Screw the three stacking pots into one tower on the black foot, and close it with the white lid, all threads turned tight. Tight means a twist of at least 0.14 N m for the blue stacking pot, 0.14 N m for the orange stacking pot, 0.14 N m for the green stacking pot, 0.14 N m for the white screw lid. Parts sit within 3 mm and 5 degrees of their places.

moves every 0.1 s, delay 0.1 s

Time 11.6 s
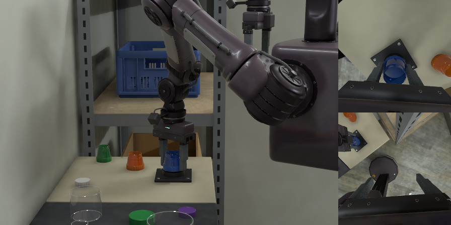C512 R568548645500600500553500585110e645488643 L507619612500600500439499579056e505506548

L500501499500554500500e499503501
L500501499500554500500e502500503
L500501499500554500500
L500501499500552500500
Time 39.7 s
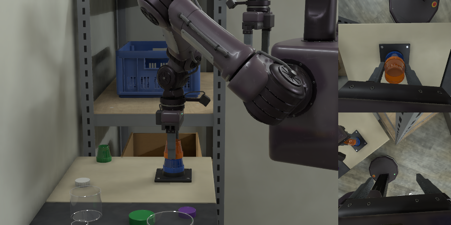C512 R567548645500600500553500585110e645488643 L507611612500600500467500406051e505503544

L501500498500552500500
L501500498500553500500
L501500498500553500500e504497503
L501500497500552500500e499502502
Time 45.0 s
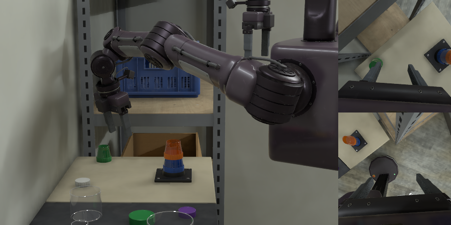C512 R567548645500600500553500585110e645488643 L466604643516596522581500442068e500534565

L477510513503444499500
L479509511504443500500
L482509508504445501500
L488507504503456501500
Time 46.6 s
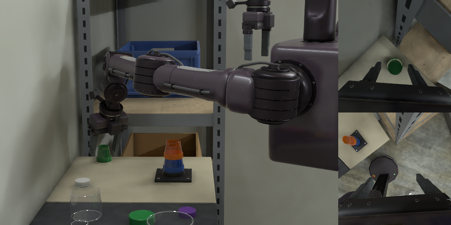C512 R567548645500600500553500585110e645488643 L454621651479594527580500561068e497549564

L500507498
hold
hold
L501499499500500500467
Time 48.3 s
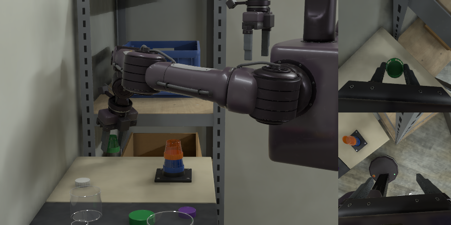C512 R567548645500600500553500585110e645488643 L465612643479594527580500561044e489543551

L539476471e493474472
L541479470e498467474
L542482469e502464475
L541483468e506463477
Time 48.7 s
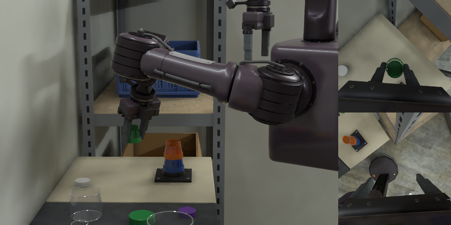C512 R567548645500600500553500585110e645488643 L482603630478594528580500561044e488530538

L541484468e506469479
L542486468e504480481
L538489472500500499500e506481484
L532492476e507483488
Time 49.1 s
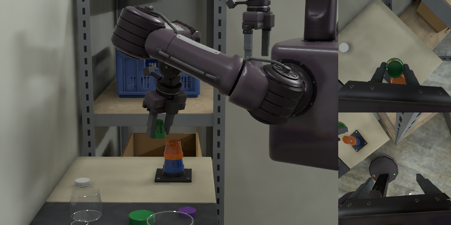C512 R567548645500600500553500585110e645488643 L500597617479594528579500561044e490518529

L523497483e504491493
L514501490
L507502495
hold
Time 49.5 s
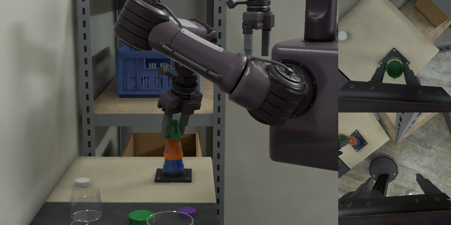C512 R567548645500600500553500585110e645488643 L506596612479594527580500561044e491516527

hold
hold
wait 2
L501499500
hold
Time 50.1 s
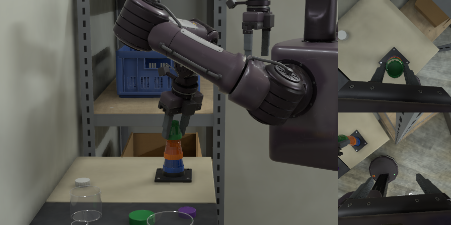C512 R567548645500600500553500585110e645488643 L507596612479594527580500561044e491516527

hold
hold
L500503500
L500506500
L501506500
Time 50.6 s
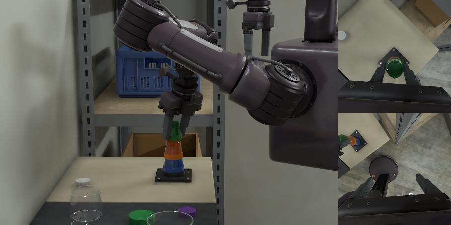C512 R567548645500600500553500585110e645488643 L506598612479594527579500561044e491517528

L501505499
L501504499
L501504499
hold
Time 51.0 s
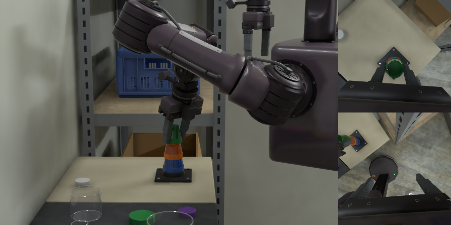C512 R567548645500600500553500585110e645488643 L507600612479594527580500561044e491518529

hold
L500501499500500499513
hold
hold
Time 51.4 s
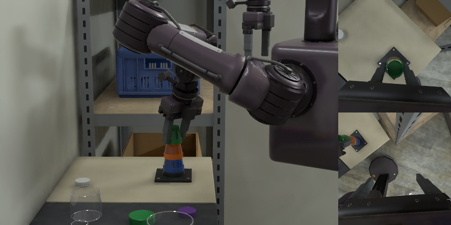C512 R567548645500600500553500585110e645488643 L507600612479594527580500561044e491518529

hold
hold
hold
L501499499500499500500
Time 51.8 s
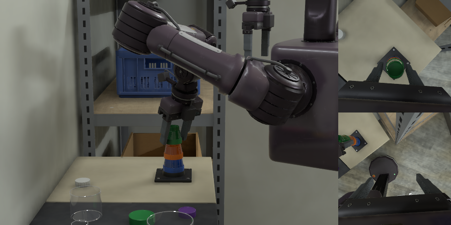C512 R567548645500600500553500585110e645488643 L506600612480594527580500561057e491518529

L501499499496496497500
L501500499492493493500
L501501499488489489500e508491519
L500501499486487487500e512488523
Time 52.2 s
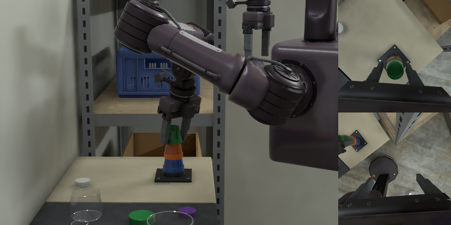C512 R567548645500600500553500585110e645488643 L507601612487598514572499569057e492516534

L501499499488488488500e510491520
L502499498492491490477e508493514
L501499498496495495500
hold
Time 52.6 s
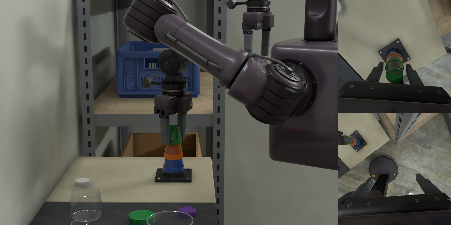C512 R567548646500600500553500585110e645488644 L507601612500600500562500578057e496513540

hold
L501499499
hold
hold
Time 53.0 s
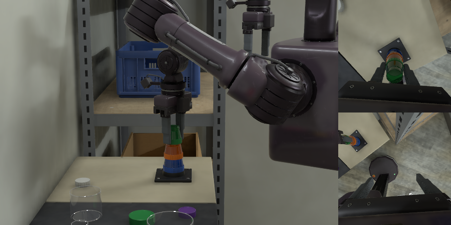C512 R567548645500600500553500585110e645488644 L507601612500600500562500578045e496513540

hold
L500499499500515500500
L500500499500531500500
L500500499501543500500e507491500
L500500499501550500500
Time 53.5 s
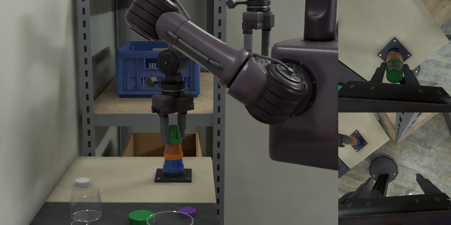C512 R567548645500600500553500585110e645488643 L507601612500600500588500547045e498510540

L501500499500553500500
L501500499500554500500e509488502
L501500499500554500500
L501500499500554500500
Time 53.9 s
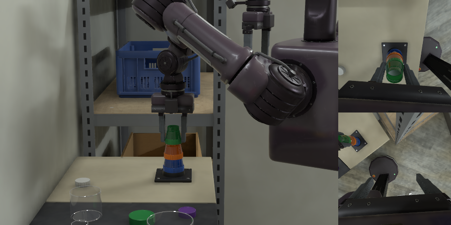C512 R567548645500600500553500585110e645488643 L507601612500600500594500467045e502505541

L501500499500554500500e511489501
L501500499500554500500
L501500499500554500500e512488502
L501500499500554500500
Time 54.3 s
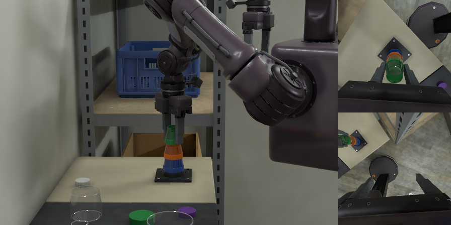C512 R567548645500600500553500585110e645488643 L507601612500600500539500408045e507500541

L501500499500554500500
L501500499500554500500e514489503
L501500499500554500500
L501500499500554500500
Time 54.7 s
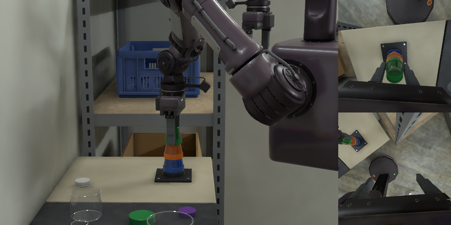C512 R567548645500600500553500585110e645488643 L507601612500600500458500409045e513495542

L501500499500554499500e503498502
L501500499500554500500e498502501
L501500499500554500500e498502501
L501500499500554500500e499501501
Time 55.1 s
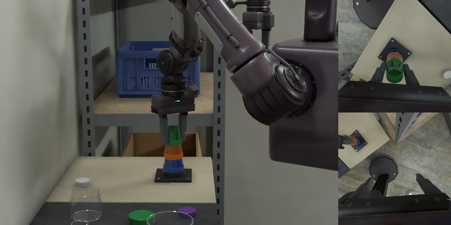C512 R567548645500600500553500585110e645488643 L507601612500600500405500469045e514494543

L501501499500554500500e499501501
L500501499500554500500e499501501
L500501499500554500500e499501501
L500501499500554500500e499501501
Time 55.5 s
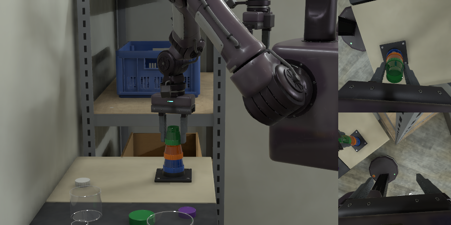C512 R568548645500600500553500585110e645488643 L507601612500600500413500550045e514494543

L500501499500553500500e499501501
L500501499500554500500e499501501
L500501499500554500500e499501501
L500501499500554500500
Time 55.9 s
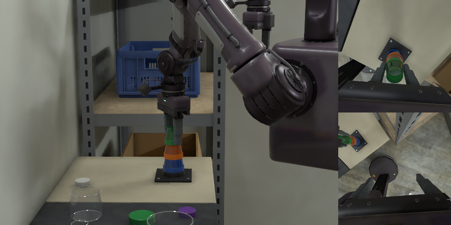C512 R567548645500600500553500585110e645488643 L507601612500600500478500597045e514494543

L500501499500554500500
L500501499501552500500
L500501499501546500500
L501501499500537500500e522491509
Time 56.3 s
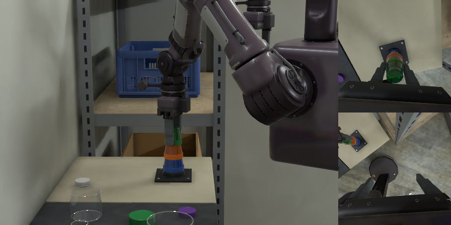C512 R568548645500600500553500585110e645488643 L507601612500600500553500585045e520491544

L500501499500521500500
hold
hold
hold
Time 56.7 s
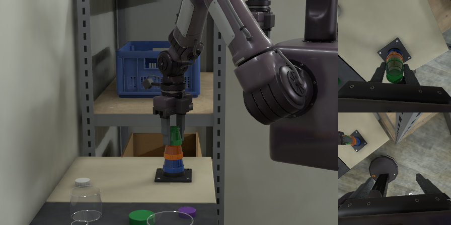C512 R567548645500600500553500585110e645488643 L507601612500600500568500574045e524489546

L500501499500499500510
hold
hold
hold
hold
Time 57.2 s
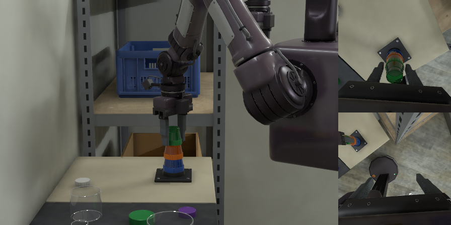C512 R567548646500600500553500585110e645488643 L507602612500600500567500574055e524489546

L501499499501500500500
L501499499501492500500e500500501
L501499499500478500500
L500499499500464500500
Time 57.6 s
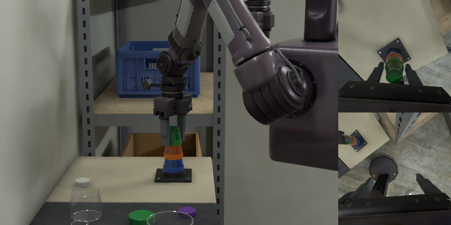C512 R568548645500600500553500585110e645488643 L507602612500600500555500584055e524489546

L500499499500453500500e479510494
L500499498500448500500e473515493
L500500498500446500500
L500500499500446500500
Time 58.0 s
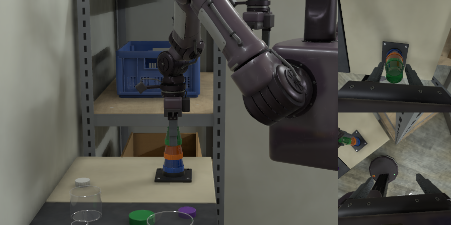C512 R567548645500600500553500585110e645488643 L507602612500600500481500598055e514494543

L501499499500447500500
L501499499500447500500
L500499499500446500500
L500500499500446500500e488511499
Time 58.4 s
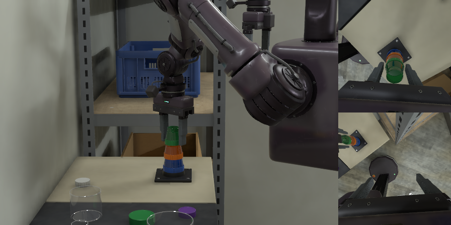C512 R568548645500600500553500585110e645488643 L507602612500600500415500553055e507500541

L500500499500446500500
L501499498500447500500
L501499498500447500500
L500500499500446500500e491511501
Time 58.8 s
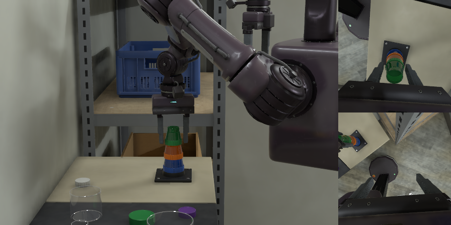C512 R567548645500600500553500585110e645488643 L507602612500600500404500473055e502505540

L500500499500446500500
L501499499500446500500e494509501
L501499499500446500500
L500499499500446500500e494509502
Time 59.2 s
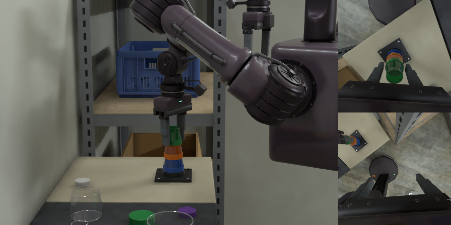C512 R567548645500600500553500585110e645488643 L507601612500600500455500411055e499509540

L500500499500447500500
L501500499500447500500e496507502
L501499499500446500500e501499502
L501499498500446500500e502499502
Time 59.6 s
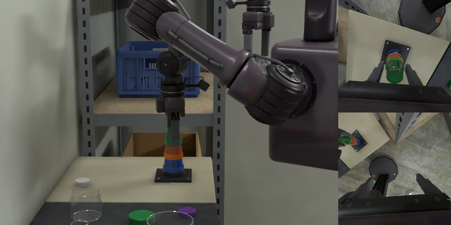C512 R567548645500600500553500585110e645488643 L507601612500600500535500406055e497511540

L501499498500446500500e500501501
L500500499500446499500e500501502
L500500499500446499500e500500502
L500500499500446500500e501500502
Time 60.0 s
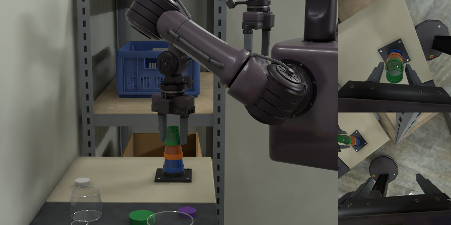C512 R567548645500600500553500585110e645488643 L507602612500600500593500463055e497511540

L501499499500447500500e501500501
L501499499500447500500e500500501
L500499498500446500500
L500499498500450500500e495509501
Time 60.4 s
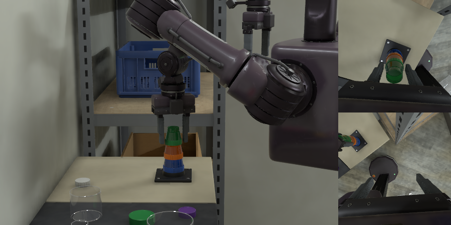C512 R568548645500600500553500585110e645488643 L507601612500600500590500543055e496512540

L500499499500458500500
L501499499500472500500
L501500499500488500500
hold
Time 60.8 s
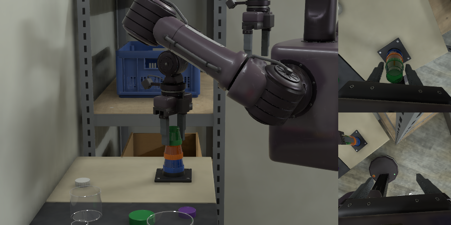C512 R567548645500600500553500585110e645488643 L507601612500600500563500577055e495515541

hold
L500499498500500500480
hold
hold
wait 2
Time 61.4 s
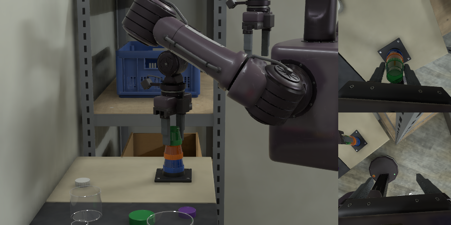C512 R567548645500600500553500585110e645488643 L507601612500600500563500578045e495515541

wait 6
L500500498
hold
hold
L500500498500515500500
L500500498500531500500e504493500
L500500498500541500500
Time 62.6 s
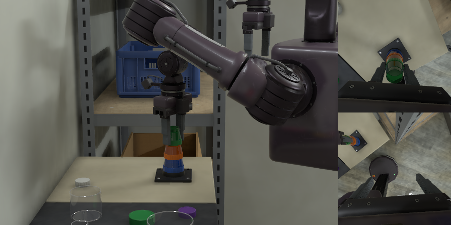C512 R567548645500600500553500585110e645488643 L507601612500600500575500567044e496513540

L500500498500548500500e507489501
L500500498500552500500
L500500498500553500500
L500500498500553500500e509489501
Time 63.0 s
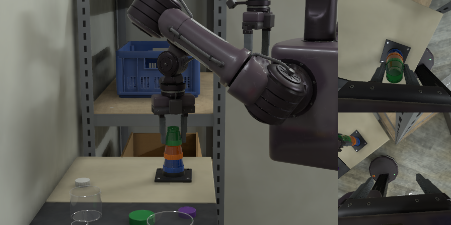C512 R568548645500600500553500585110e645488643 L507601612500600500600500499044e499509540

L500500498500552500500
L500500498500553500500e511488502
L500500498500553500500
L500500498500552500500
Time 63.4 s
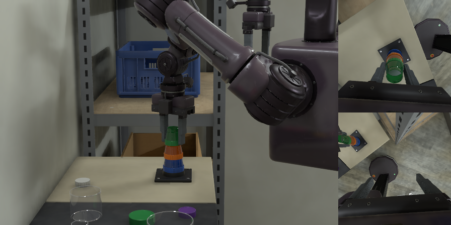C512 R568548645500600500553500585110e645488643 L507602612500600500568500427044e503504540

L500500498500552500500e512488504
L500500498500552500500
L500500498500552500500
L500500498500553500500e514489504
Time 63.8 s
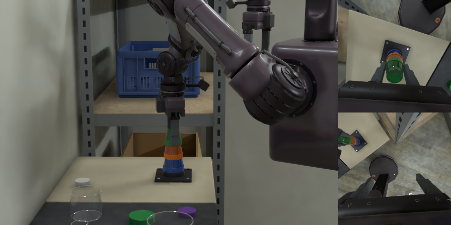C512 R568548645500600500553500585110e645488644 L507602612500600500495500400044e508499541

L500500498500553500500
L500500498500552501500
L500500498500552500500e507496503
L500500498500552500500e501500502
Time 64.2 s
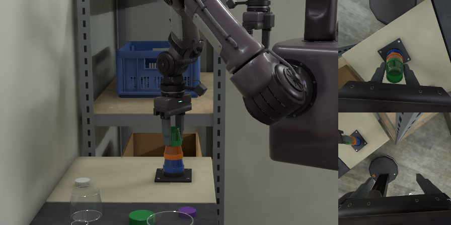C512 R568548645500600500553500585110e645488643 L507602612500600500425500434044e513495542

L500500498500552500500e500501501
L500500498500553500500e500501501
L500500498500553500500e499501501
L500500498500552500500e501499502
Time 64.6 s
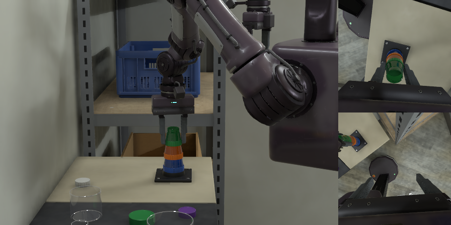C512 R567548645500600500553500585110e645488643 L507602612500600500400500509044e513495542

L500500498500552500500e500500502
L500500498500552500500e501500501
L500500498500552500500e501500501
L500500498500553500500e498502501
